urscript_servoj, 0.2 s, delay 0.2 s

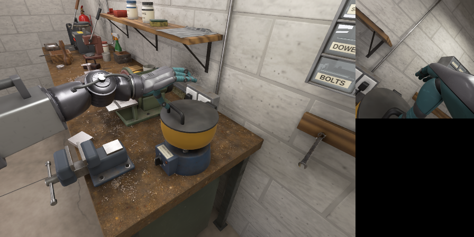R joints 34 94 85 -54 -20 54, 672 -472 300, 46 -54 -71, 46 -54 71, 93, tips 15 -10 122, 21 103 119, 4 105 123, -13 105 119, -28 102 98. Torso joints 688. Camera 176 -551 546, 81 12 -57, 17 -99 2
servoj([0.5899, 1.6321, 0.085, -0.9374, -0.3427, 0.9464])
rq_move(0)
set_thumb([0.015, -0.010, 0.122])
set_index([0.021, 0.103, 0.119])
set_middle([0.004, 0.105, 0.123])
set_ring([-0.013, 0.105, 0.119])
set_little([-0.028, 0.102, 0.098])
set_torso([0.688])

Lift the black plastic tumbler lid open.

servoj([0.6222, 1.5874, 0.090, -0.9907, -0.2910, 1.0040])
